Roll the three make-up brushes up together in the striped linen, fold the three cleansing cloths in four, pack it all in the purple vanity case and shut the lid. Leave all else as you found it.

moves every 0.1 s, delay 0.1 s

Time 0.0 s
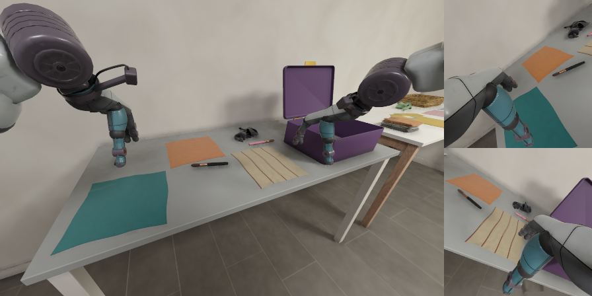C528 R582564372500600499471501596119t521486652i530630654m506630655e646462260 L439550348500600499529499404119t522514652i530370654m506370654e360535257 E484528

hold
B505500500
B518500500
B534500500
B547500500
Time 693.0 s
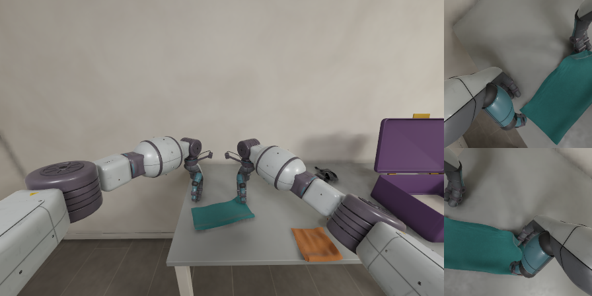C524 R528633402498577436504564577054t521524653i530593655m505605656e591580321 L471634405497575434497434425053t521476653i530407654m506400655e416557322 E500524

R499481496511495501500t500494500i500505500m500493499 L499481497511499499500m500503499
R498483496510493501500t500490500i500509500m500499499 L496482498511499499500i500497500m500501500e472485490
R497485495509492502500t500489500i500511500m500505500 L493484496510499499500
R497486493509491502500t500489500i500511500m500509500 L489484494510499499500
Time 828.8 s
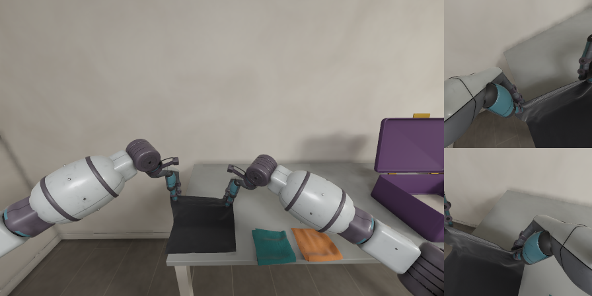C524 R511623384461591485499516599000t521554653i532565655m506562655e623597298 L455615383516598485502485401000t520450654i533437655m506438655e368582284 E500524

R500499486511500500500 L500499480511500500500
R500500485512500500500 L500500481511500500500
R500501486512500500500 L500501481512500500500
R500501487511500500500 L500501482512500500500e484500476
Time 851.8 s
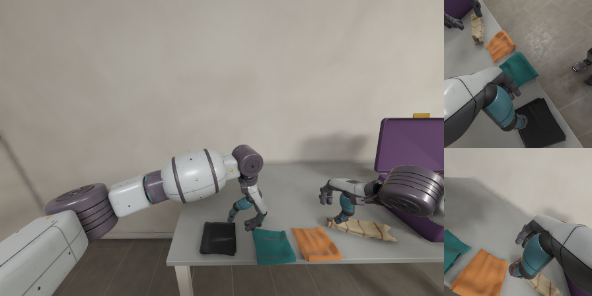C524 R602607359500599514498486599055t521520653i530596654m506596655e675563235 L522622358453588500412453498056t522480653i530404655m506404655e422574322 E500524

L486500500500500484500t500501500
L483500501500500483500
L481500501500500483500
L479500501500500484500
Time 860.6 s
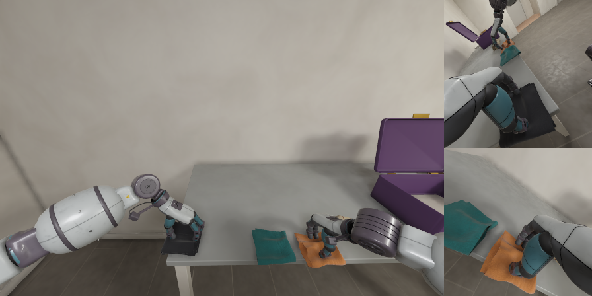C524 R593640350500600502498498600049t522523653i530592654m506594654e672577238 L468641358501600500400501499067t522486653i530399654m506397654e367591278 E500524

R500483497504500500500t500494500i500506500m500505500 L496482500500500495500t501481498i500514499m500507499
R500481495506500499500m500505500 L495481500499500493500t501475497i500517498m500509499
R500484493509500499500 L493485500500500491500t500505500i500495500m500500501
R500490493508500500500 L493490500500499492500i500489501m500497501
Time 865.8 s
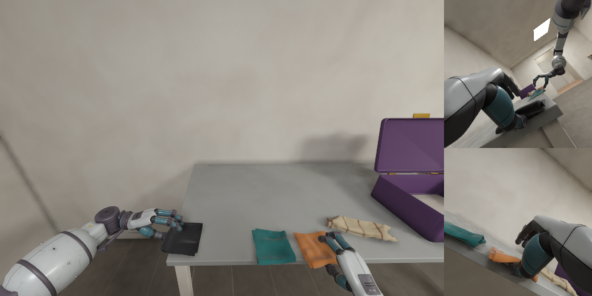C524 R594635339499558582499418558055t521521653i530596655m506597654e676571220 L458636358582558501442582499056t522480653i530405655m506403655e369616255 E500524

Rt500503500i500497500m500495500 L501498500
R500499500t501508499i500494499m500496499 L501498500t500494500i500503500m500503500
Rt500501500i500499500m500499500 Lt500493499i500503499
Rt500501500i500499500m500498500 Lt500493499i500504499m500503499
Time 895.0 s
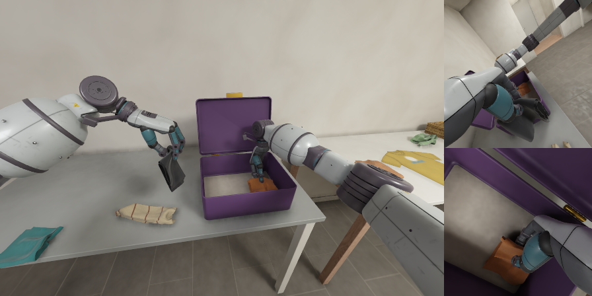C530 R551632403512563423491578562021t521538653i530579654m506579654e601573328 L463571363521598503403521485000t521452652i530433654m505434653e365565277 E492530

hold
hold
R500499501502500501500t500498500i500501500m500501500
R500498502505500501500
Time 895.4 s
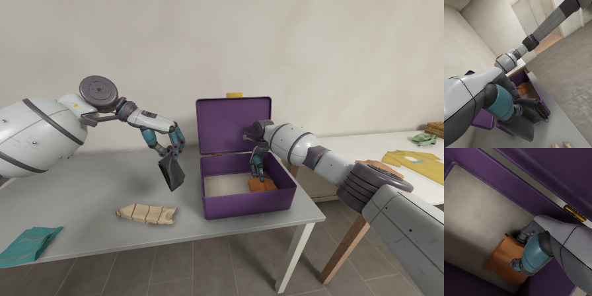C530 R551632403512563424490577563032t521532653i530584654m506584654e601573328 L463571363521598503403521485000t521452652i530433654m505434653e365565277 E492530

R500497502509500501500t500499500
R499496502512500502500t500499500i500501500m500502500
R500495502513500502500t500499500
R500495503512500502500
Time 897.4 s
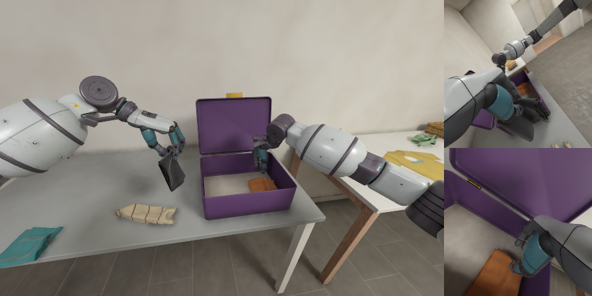C530 R551617409503598483484517597040t521528653i530588654m506588654e633574310 L463571363521598503403521485000t521452652i530433654m505434653e365565277 E492530

hold
hold
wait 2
R501491498501500500500t500496500i500504500m500504500 L506499502500500502500
R501481496503500501500t500495500i500505500m500505500 L513498505499500505500
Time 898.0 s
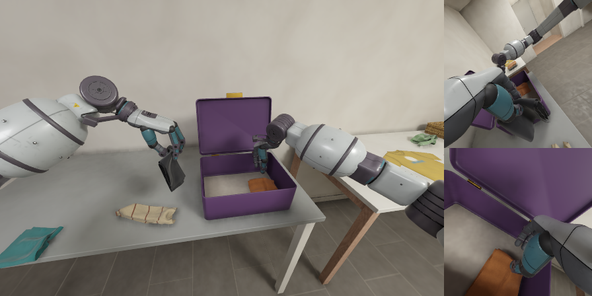C530 R551617409503598483484518597040t521528653i530588654m506589654e633574310 L463571363521598503403521485000t521452652i530433654m505434653e365565277 E492530

R503472493506500501500e513488493 L520498507499500507500
R506468490507500501500 L525498509499500509500
R507467489507500501500 L527498510499500510500
R507470489507501501500 L527499509499500510500
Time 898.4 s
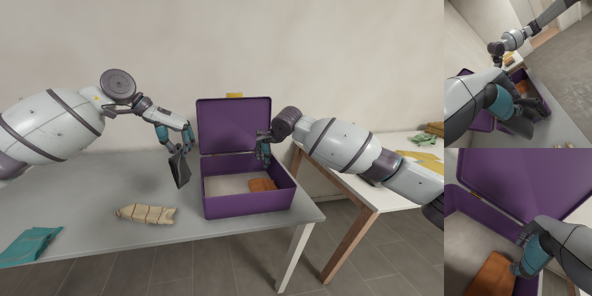C530 R552605406501600491484509598049t521523653i530593654m506593654e638570307 L471570366510599501402510485000t521452652i530433654m505434653e371561285 E492530

R508475488506501501500 L527500509499500510500
R509479487505500501500 L527499509499500509500
R513483486504500501500 L528500509499500510500
R517485486503500500500 L529502509499500510500
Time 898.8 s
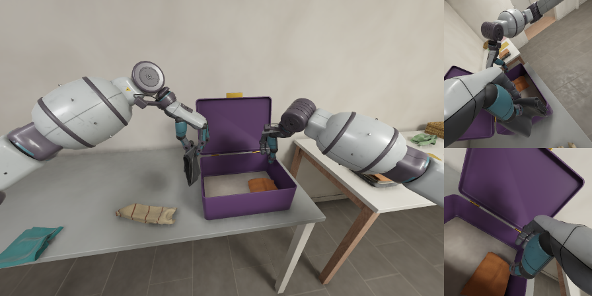C530 R555595401500600500485500599049t521523653i530593654m506593654e644567302 L482570370496600498401496485000t521452652i530433654m505434653e382554296 E492530

R522486485502500500500 L531503510500500510500
R525487484e522488477 L531505510500500510500
R528489482501500501500e524487473 L530507509499500510500
R530489482502500501500e525486470 L528507508499500510500
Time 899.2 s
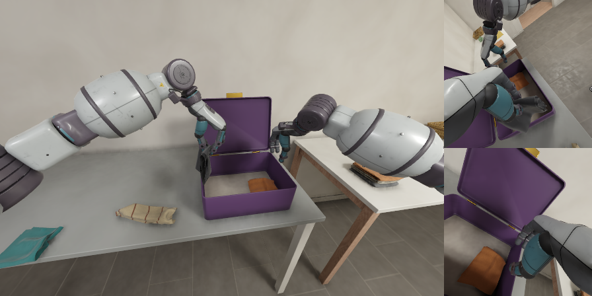C530 R565589395500600503485497599050t521523653i530593654m506593654e653563294 L494572375481598497403481485000t521452652i530433654m505434653e395548306 E492530

R531491481502500500500e524488468 L524509506499500510500
R532492482502500500500 L521509505499500510500
R531494481502500501500 L516511504499500510500
R529496481 L512514504499500511500
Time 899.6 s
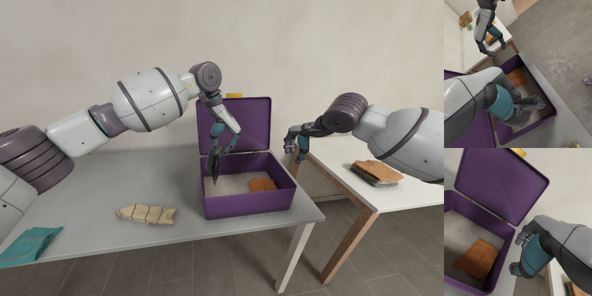C530 R578586387499600507485493599050t521523653i530593654m506593654e663558281 L503576377467594494407467486000t521452652i530433654m505434653e409543313 E492530

R528499481502500500500 L510517503499500511500
R526500480502500500500 L510520502499500510500
R526501480502500500500 L509524502499500510500
R525502480502500501500 L508526501499500510500
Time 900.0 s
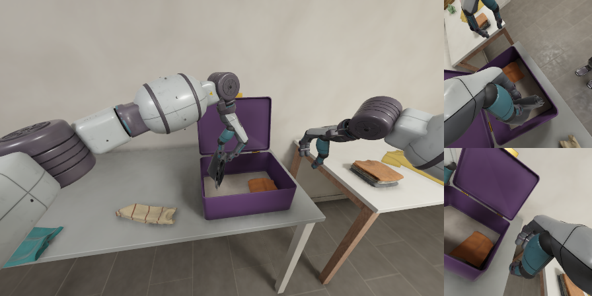C530 R590585379499599510485490598050t521523653i530593654m506593654e671552266 L506584378453588492413452487000t521452652i530433654m505434653e419541317 E492530

R522504481502500501500 L506526501499500510500
R519505483 L504523501499500508500
R515504487501499500500 L502519501500500506500
R511503490 L500514500500500505500
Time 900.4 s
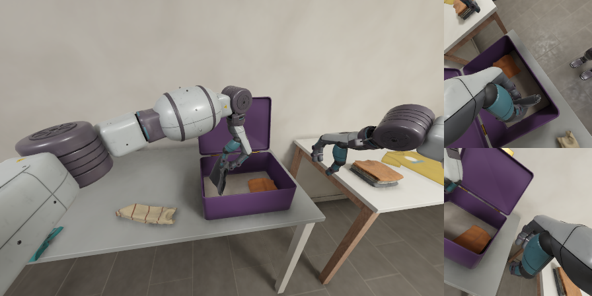C530 R599587372498599513485487598050t521523653i530593654m506593654e677545251 L508594379442581490420441487000t521452652i530433654m505434653e427543320 E492530

R505501495 L500508500
R502501498
R500501500
hold
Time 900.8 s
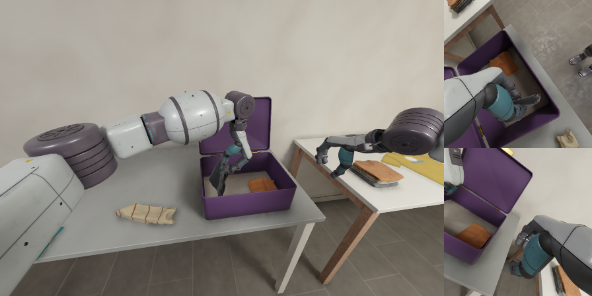C530 R601587370498599513484487598050t521523653i530593654m506593654e678542246 L508597379439579490422438488000t521452652i530433654m505434653e430544320 E492530

hold
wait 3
L500504501
L500508501500500501500
L500512502499500502500
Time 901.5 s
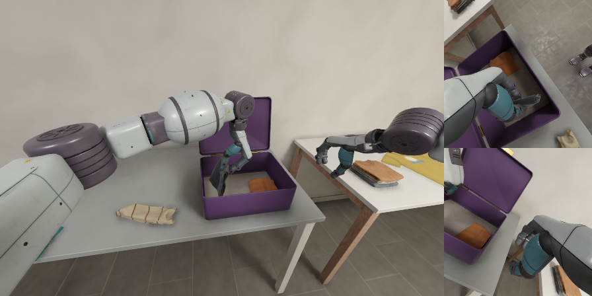C530 R601587370498599513484487598050t521523653i530593654m506593654e678542246 L508597379439579491422439487000t521452652i530433654m505434653e430544320 E492530

L500515503
L500517503500500502500
L499517502500501502500
L499516501500501502500
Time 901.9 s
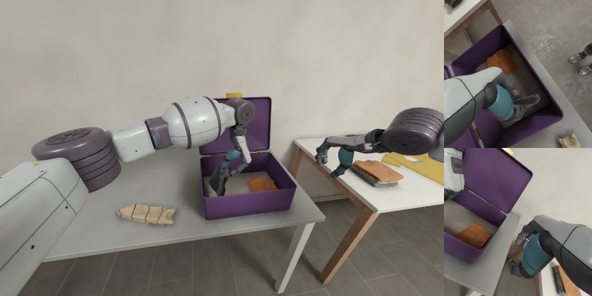C530 R601587370498599513484487598050t521523653i530593654m506593654e678542246 L508603380437577490424437488000t521452652i530433654m505434653e431546320 E492530

L499516501
L499516501500500502500
L498517501
L498518500500500502500
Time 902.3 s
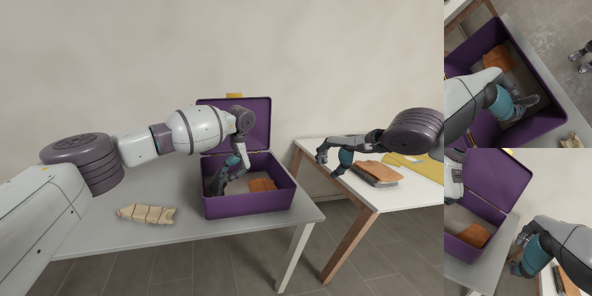C530 R601587370498599513484487598050t521523653i530593654m506593654e678542246 L507610380435576490425434489000t521452652i530433654m505434653e433549321 E492530

L497517500500500502500
L498516500500500502500
L500515500500500502500
L504513500500500502500
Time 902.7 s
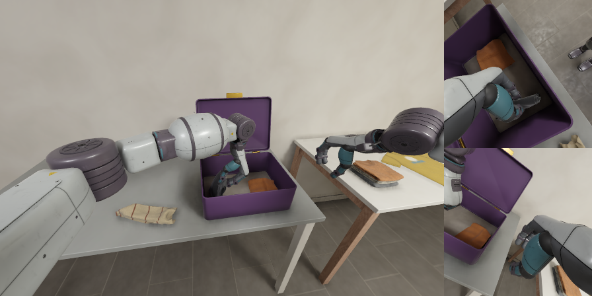C530 R601587370498599513484487598050t521523653i530593654m506593654e678542246 L506617380433574490427432489000t521452652i530433654m505434653e434553320 E492530

L508511501500500502500
L512510502499500502500
L516510501499500503500
L516510501500500503500
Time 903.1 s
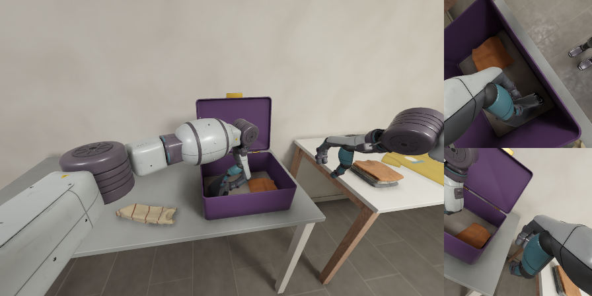C530 R601587370498599513484487598050t521523653i530593654m506593654e678542246 L509622381431572489429430489000t521452652i530433654m505434653e439555321 E492530

L516511501500501503500
L514511502500501502500
L512511502500500503500
L512512502500500503500
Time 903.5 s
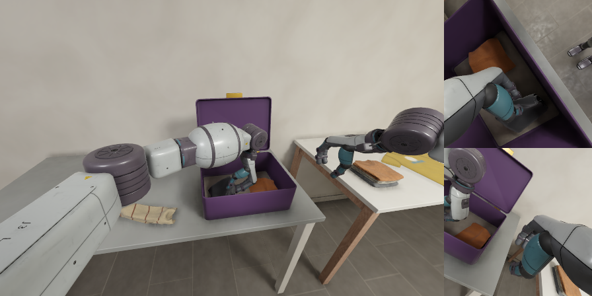C530 R601587370498599513484487598050t521523653i530593654m506593654e678542246 L515626381428568489432427490000t521452652i530433654m505434653e448557322 E492530

L512512501500500503500
L511511500500500502500
L509509500
L507508500500500501500
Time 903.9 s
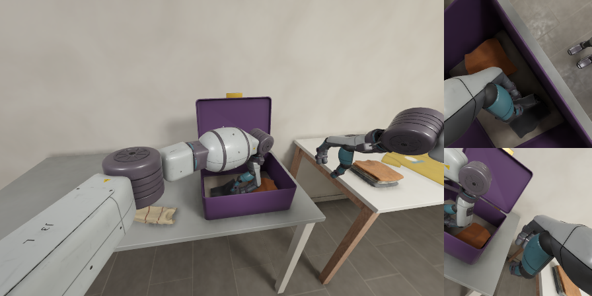C530 R601587370498599513484487598050t521523653i530593654m506593654e678542246 L520631382425565488435424490000t521452652i530433654m505434653e456559322 E492530

L505506500
L503503500
hold
hold
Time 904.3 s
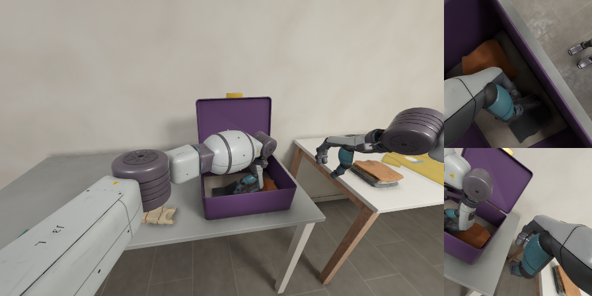C530 R601587370498599513484487598050t521523653i530593654m506593654e678542246 L522634382425565488436424490000t521452652i530433654m505434653e460560322 E492530

hold
hold
L500499500t503480493i499514494m501504498
L499498500t502489497i500507497m501500499
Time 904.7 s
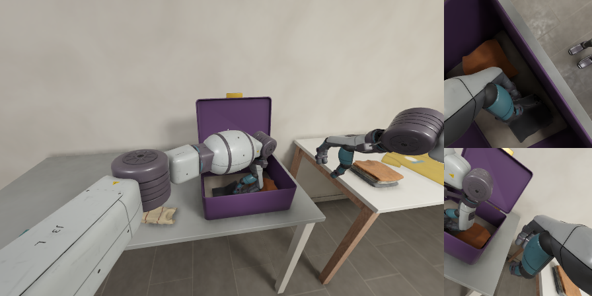C530 R601587370498599513484487598050t521523653i530593654m506593654e678542246 L522633382425565488436424490000t521452652i530433654m505434653e460560322 E492530

L498497500t501502501i500495500m500493501
L497497499t501503501m500495501
L497497499t501508501i500492500m500493501
L497497499t500505501i500496501m500498501
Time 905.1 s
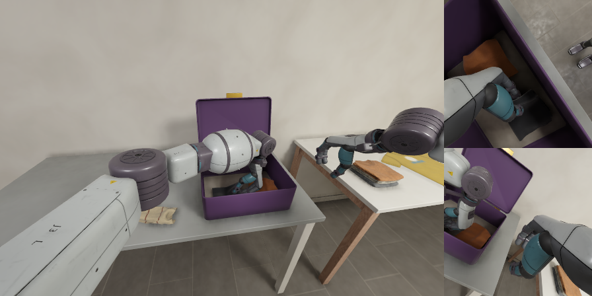C530 R601587370498599513484487598050t521523653i530593654m506593654e678542246 L521632382425565488436424490005t521454653i530429654m506428654e459560322 E492530

L498497500t500506501i500495501m500496501
L498498500t500502500i500499500m500498500
Lt500505500i500496500m500495500
Lt500507500i500493500m500493500
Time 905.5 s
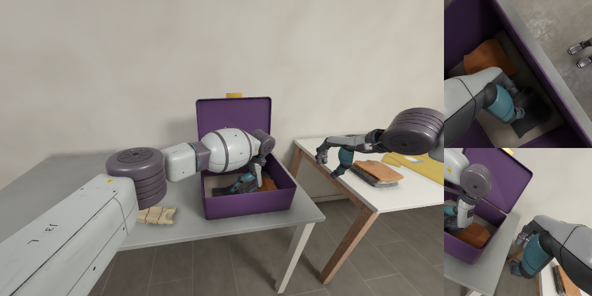C530 R601587370498599513484487598050t521523653i530593654m506593654e678542246 L520631382425565488436424490016t521460653i530424655m506424655e457559322 E492530

L500500500t500508500i500492500m500492500
Lm500495500
hold
hold
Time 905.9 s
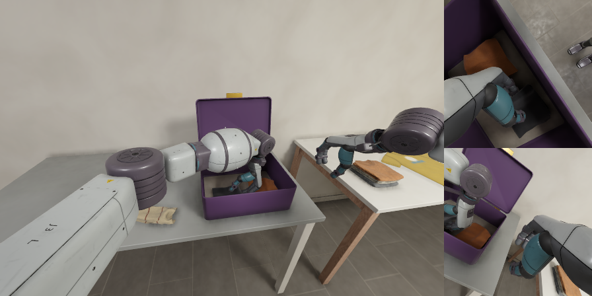C530 R601587370498599513484487598050t521523653i530593654m506593654e678542246 L520631382425565488436424490032t521468653i530416655m506416655e457559322 E492530

hold
Lt500501500i500499500m500499500
L503499501501500496500
L505497501501500491500
L505496501502500489500
L505496501502500489500t500502500i500499500m500499500
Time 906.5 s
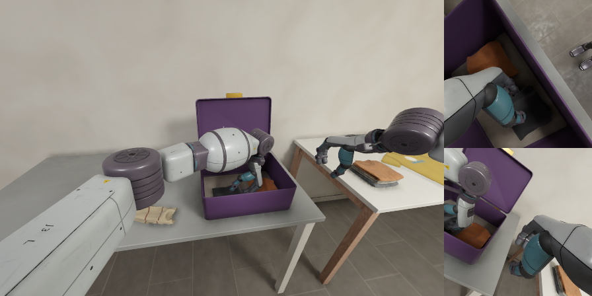C530 R601587370498599513484487598050t521523653i530593654m506593654e678542246 L522631382429569489432428489034t521469653i530415655m506415655e454559322 E492530

L505497501502500489500
L506496502501500489500t500501500
L506496502501500489500
L506496501502500489500
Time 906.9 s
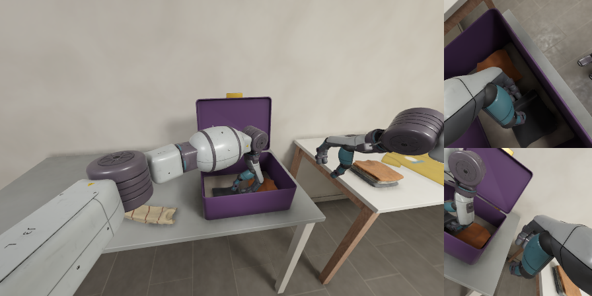C530 R601587370498599513484487598050t521523653i530593654m506593654e678542246 L525630383440580491421440488036t521470653i530414655m506414655e447561321 E492530

L505496500502500489500
L504495500501500488500t500501500i500499500m500498500
L502493501501500488500t500502500i500498500
L500492500502500489500
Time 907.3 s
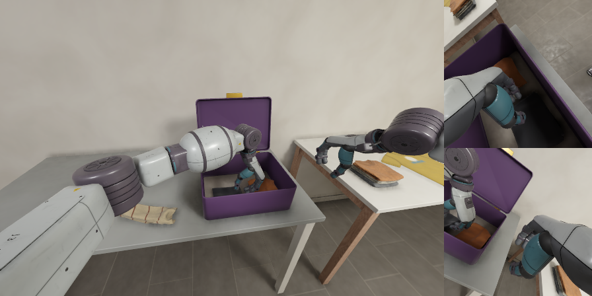C530 R601587370498599513484487598050t521523653i530593654m506593654e678542246 L528628383454589493412454486036t521470653i530414655m506414655e440564320 E492530

L499488500502500489500
L499483499501500489500
L498476500501500489500
L497472499501500489500t501501500i500499500m500499500e478497496
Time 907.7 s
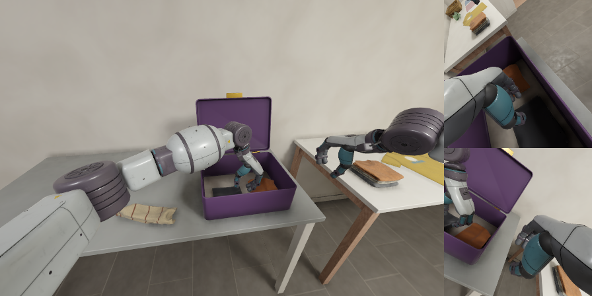C530 R601587370498599513484487598050t521523653i530593654m506593654e678542246 L528623383469595496406469485040t521472653i530412655m506412655e431567318 E492530

L494472499501500491500t501505500i500495500m500495500
L489472497501500493500t500508500i500492500m500492500
L483468495501500493500t500508500i500493500m500492500
L477463494501500492500
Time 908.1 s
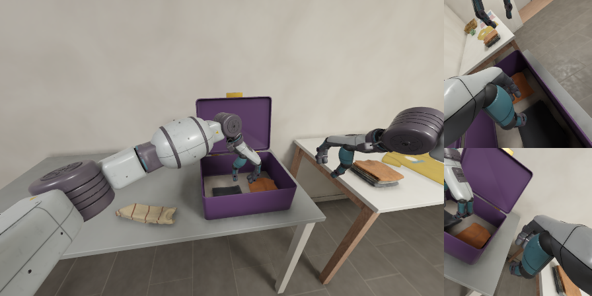C530 R601587370498599513484487598050t521523653i530593654m506593654e678542246 L527611382482598498403482485048t521476653i530407655m506407655e422565316 E492530

L472465493501500491500i500498500
L469470492500500491500
L466477491500500491500
L463481491500500492500
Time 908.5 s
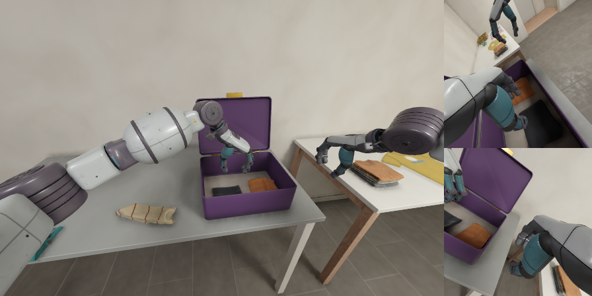C530 R601587370498599513484487598050t521523653i530593654m506593654e678542246 L516597380495600500401495485058t521481653i530403655m506403655e407564310 E492530

L459485490500500492500
L456487489500500492500
L453490488501501492500
L452492488501500492500
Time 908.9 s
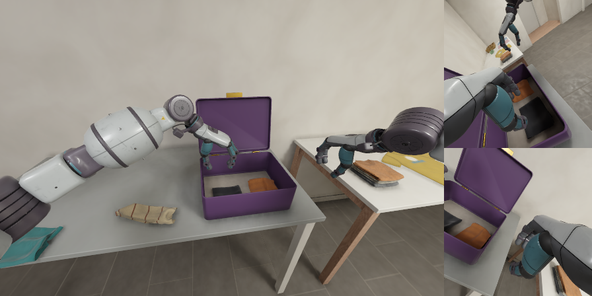C530 R601587370498599513484487598050t521523653i530593654m506593654e678542246 L500589375507600502401507484058t521481653i530403655m506403655e391567300 E492530

L453495488500499492500
L455498489500498493500
L456501489501496494500
L455501489501495494500
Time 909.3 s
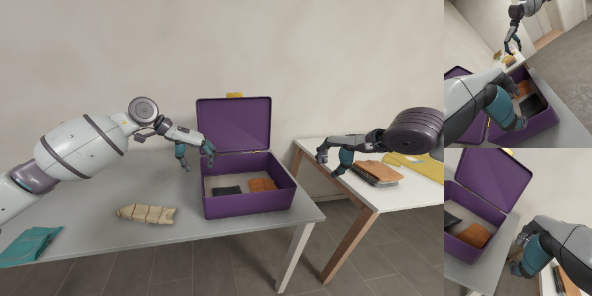C530 R601587370498599513484487598050t521523653i530593654m506593654e678542246 L481587370518598504403519484058t521481653i530403655m506403655e375571286 E492530

L455501488501495494500
L456501488501495494500
L460501490500495494500
L465500491500496495500
